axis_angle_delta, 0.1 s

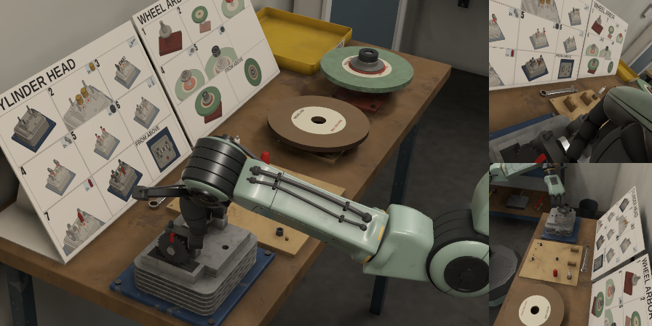R 600 227 114, 8 -4 -100, 73 -68 8, 2, tips 22 39 129, 25 68 131, 8 54 77, -13 51 69. Camera -163 904 918, 59 -60 -55, -69 -72 5

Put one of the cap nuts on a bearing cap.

position: 0.0 0.0 -0.1; rotation: -0.59 0.81 -0.05 0.1; gripper: 0.4; thumb: 0.0 -0.1 0.0; index: 0.0 0.1 0.0; middle: 0.0 0.0 -0.1; ring: 0.0 0.0 -0.1
